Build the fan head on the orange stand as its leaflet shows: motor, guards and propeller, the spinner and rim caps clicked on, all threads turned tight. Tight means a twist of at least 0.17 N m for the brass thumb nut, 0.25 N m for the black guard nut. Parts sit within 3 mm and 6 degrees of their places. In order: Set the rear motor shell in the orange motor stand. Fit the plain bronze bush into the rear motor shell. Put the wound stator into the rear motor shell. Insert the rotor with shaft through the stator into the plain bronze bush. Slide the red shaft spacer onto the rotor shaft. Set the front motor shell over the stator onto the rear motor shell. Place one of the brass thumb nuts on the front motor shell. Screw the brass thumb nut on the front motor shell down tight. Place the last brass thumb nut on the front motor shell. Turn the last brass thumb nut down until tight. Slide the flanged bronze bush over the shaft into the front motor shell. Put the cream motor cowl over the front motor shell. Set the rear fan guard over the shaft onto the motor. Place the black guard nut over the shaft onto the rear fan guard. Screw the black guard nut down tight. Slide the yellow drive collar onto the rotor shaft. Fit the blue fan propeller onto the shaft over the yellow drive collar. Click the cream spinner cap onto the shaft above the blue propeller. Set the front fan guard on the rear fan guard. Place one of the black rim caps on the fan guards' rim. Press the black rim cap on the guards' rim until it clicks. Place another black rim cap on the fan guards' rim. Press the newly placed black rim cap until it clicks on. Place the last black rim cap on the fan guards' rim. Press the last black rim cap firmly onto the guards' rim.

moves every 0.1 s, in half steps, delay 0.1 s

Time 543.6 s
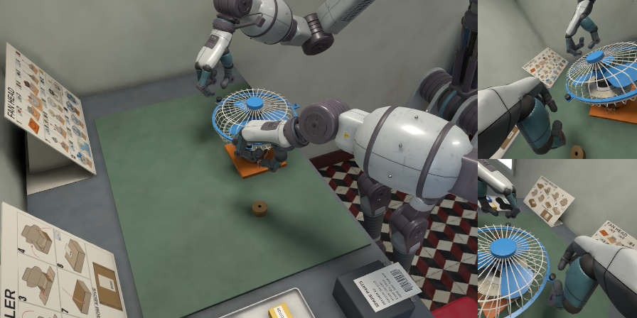C543 R479661506506600494430500428015t524533633i526583635m508554593e563664598 L505669435481598509589521459011t524464634i526420636m509446592e629608350

R506544603503510504500e568500564
R506552603503508504500e574500560
R508554600505508503500e574496557
R506554599505508503500e571492554
R507558597505510503500e570494547
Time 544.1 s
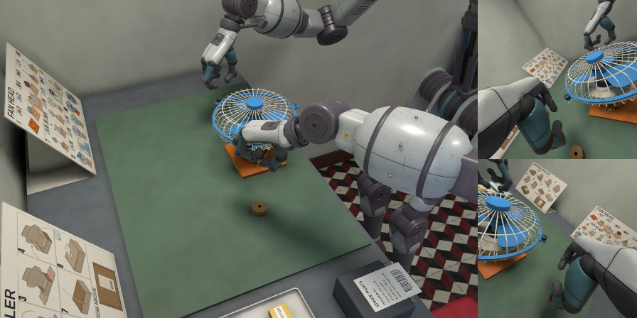C543 R480673532503600496425499434015t524533633i526584635m508554593e580663615 L505669435481598509589521459011t524464634i526420636m509446592e629609350

R506558591505508503500e565494539
R504552582505508503500
R502540560
R503534538502504501500
R501518519
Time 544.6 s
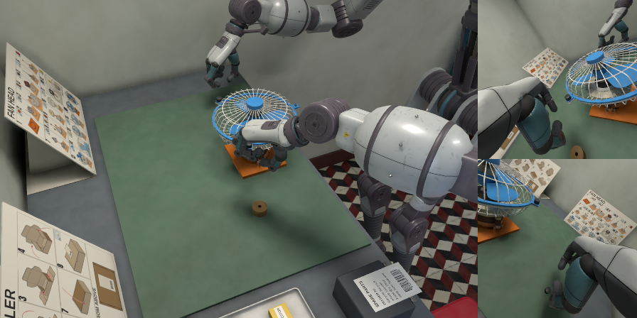C543 R481686554501600499421500439015t524533633i526584635m508554593e595662625 L505668435481598509589521459011t524464634i526420636m509446592e629608350

hold
R500500500502500501500
hold
hold
R500512500
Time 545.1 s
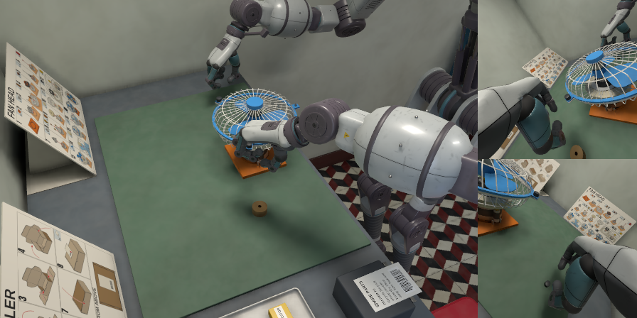C543 R481688556500600500420500440015t524533633i526584635m508554593e597662626 L505669435481598509589521459011t524464634i526420636m509446592e629608350

R498526499
R498544499
R498552499
R498554499
R498546499
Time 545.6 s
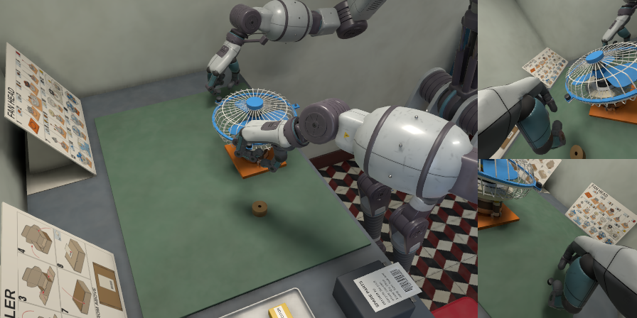C543 R481696556500600500420500440015t524533633i526584635m508554593e599663624 L505669435481598509589521459011t524464634i526420636m509446592e629608350

R500538500
R500530500e510510490
R500518500e507508490
R500506500
hold
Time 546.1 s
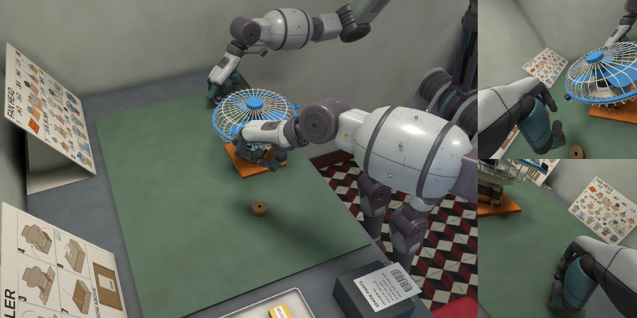C543 R481705556500600500420500440015t524533633i526584635m508554593e601665622 L505669435481598509589521459011t524464634i526420636m509446592e629609350

Rt500501500i500498500
Rt500505500i500495500
hold
Ri501495500
Ri501495500
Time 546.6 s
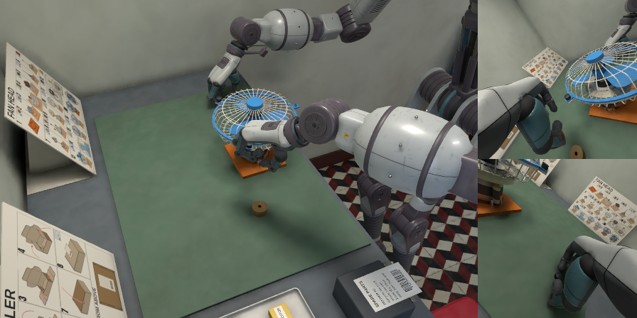C543 R480705556500600500420500440010t524537633i526580635m508554593e601665622 L505669435481598509589521459011t524464634i526420636m509446592e629608350

Ri501495500
Rt500501500i500495500
Rt500502500i500495500
Rt500504500i500495500
Rt500501500i500499500
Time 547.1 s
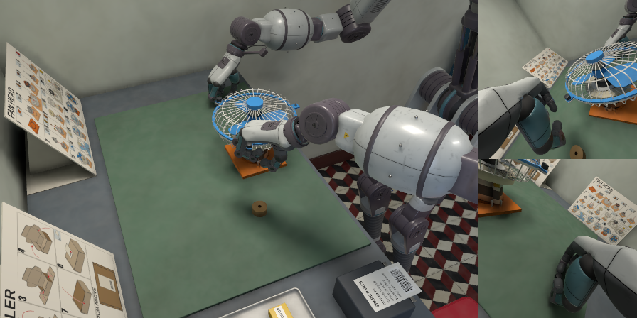C543 R481705556500600500420500440004t524539633i527573636m508554593e601665622 L505669435481598509589521459011t524464634i526420636m509446592e629608350

Rt500501499i500499499m500500499
Rt501502499i501497498m501500496
hold
Rt500503499m500500496
Rt500504499i500497499m500500496
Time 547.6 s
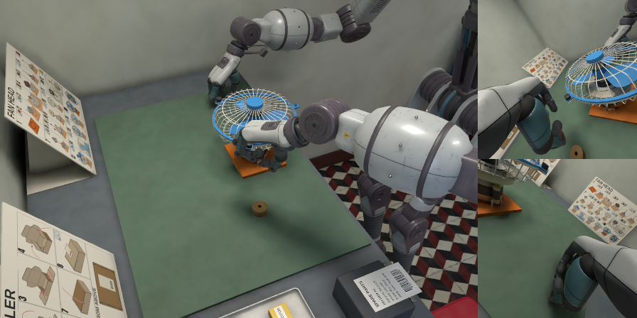C543 R481705556500600500420500440003t524540633i527571635m509554590e601665622 L505669435481598509589521459011t524464634i526420636m509446592e629608350

Rm500500496
Rm500500496
R500498500m500500497
R501482498
R502462496500498500500m500501498
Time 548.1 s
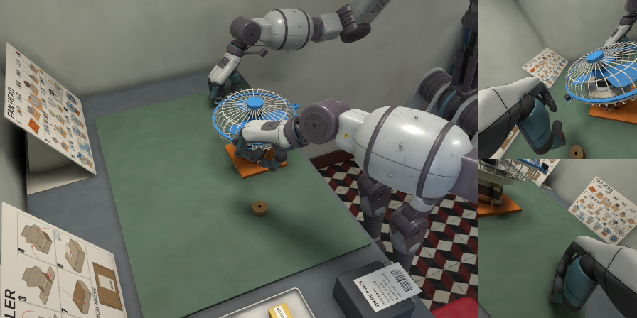C543 R481705556500600500420500440002t524540633i527572635m509554584e601665622 L505669435481598509589521459011t524464634i526420636m509446592e629608350

R508436489500494500500
R518420480500488500500
R528412465500480500500
R539412453499474497500e466478521
R547416441499468497500e465480515
